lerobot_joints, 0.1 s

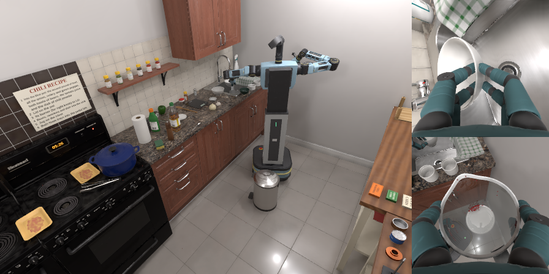R joints 88 81 -69 139 -90 64 -69, 429 -167 1167, 50 43 -75, 64 -77 -1, 112, tips 19 -67 128, 19 67 129, -19 60 133, -19 -62 132. L joints 50 75 -70 84 -117 28 -131, 592 483 928, 70 3 -72, -63 -44 -64, 0, tips 19 2 128, 19 -10 132, -19 -7 130, -19 9 129. Torso joints 763. Base. Camera -2146 229 1984, 81 20 -56, 18 -98 -10
{"right_j1.pos": 87.9, "right_j2.pos": 80.6, "right_j3.pos": -68.7, "right_j4.pos": 138.5, "right_j5.pos": -89.6, "right_j6.pos": 63.8, "right_j7.pos": -68.6, "right_grip.pos": 100, "right_thumb_x.pos": 18.8, "right_thumb_y.pos": -66.8, "right_thumb_z.pos": 128.2, "right_index_x.pos": 18.6, "right_index_y.pos": 66.6, "right_index_z.pos": 129.0, "right_middle_x.pos": -18.6, "right_middle_y.pos": 59.9, "right_middle_z.pos": 132.5, "right_ring_x.pos": -18.6, "right_ring_y.pos": -62.1, "right_ring_z.pos": 131.8, "left_j1.pos": 49.8, "left_j2.pos": 74.8, "left_j3.pos": -70.1, "left_j4.pos": 84.4, "left_j5.pos": -116.9, "left_j6.pos": 27.6, "left_j7.pos": -130.8, "left_grip.pos": 0, "left_thumb_x.pos": 19.4, "left_thumb_y.pos": 2.1, "left_thumb_z.pos": 128.0, "left_index_x.pos": 18.6, "left_index_y.pos": -9.9, "left_index_z.pos": 131.8, "left_middle_x.pos": -18.6, "left_middle_y.pos": -6.5, "left_middle_z.pos": 129.7, "left_ring_x.pos": -18.6, "left_ring_y.pos": 9.1, "left_ring_z.pos": 129.5, "t1.pos": 762.8, "forward.pos": 0.0, "left.pos": 0.0, "turn_left.pos": 0.0}

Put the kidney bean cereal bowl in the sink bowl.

{"right_j1.pos": 87.9, "right_j2.pos": 80.7, "right_j3.pos": -68.6, "right_j4.pos": 138.6, "right_j5.pos": -89.5, "right_j6.pos": 63.8, "right_j7.pos": -68.6, "right_grip.pos": 92, "right_thumb_x.pos": 17.6, "right_thumb_y.pos": -47.8, "right_thumb_z.pos": 133.2, "right_index_x.pos": 19.6, "right_index_y.pos": 36.6, "right_index_z.pos": 134.0, "right_middle_x.pos": -17.6, "right_middle_y.pos": 0.9, "right_middle_z.pos": 128.5, "right_ring_x.pos": -16.6, "right_ring_y.pos": -1.2, "right_ring_z.pos": 128.8, "left_j1.pos": 45.3, "left_j2.pos": 68.9, "left_j3.pos": -71.9, "left_j4.pos": 76.3, "left_j5.pos": -120.1, "left_j6.pos": 20.1, "left_j7.pos": -130.1, "left_grip.pos": 0, "left_thumb_x.pos": 15.6, "left_thumb_y.pos": -10.9, "left_thumb_z.pos": 121.9, "left_index_x.pos": 19.6, "left_index_y.pos": 32.1, "left_index_z.pos": 92.8, "left_middle_x.pos": -13.6, "left_middle_y.pos": 23.5, "left_middle_z.pos": 108.7, "left_ring_x.pos": -13.6, "left_ring_y.pos": -21.8, "left_ring_z.pos": 108.5, "t1.pos": 762.9, "forward.pos": 0.0, "left.pos": 0.0, "turn_left.pos": 0.0}
